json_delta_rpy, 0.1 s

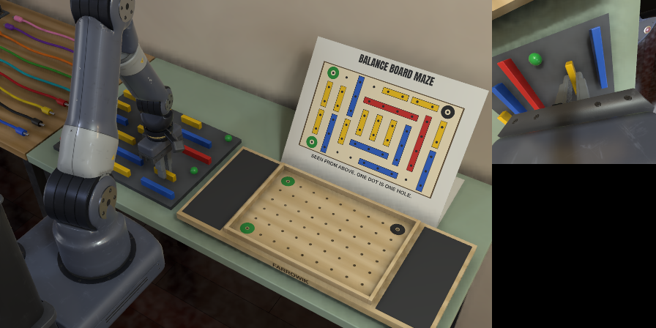R 375 82 32, -1 -1 -100, -100 2 1, 11. Base. Camera -458 -754 1130, 60 42 -68, 56 -83 -2

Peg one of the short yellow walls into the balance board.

{"arm": {"position": {"x": -0.4, "y": -1.0, "z": 10.1}, "rotation": {"roll": -0.1, "pitch": -0.5, "yaw": 0.5}, "grip": 0.00}}
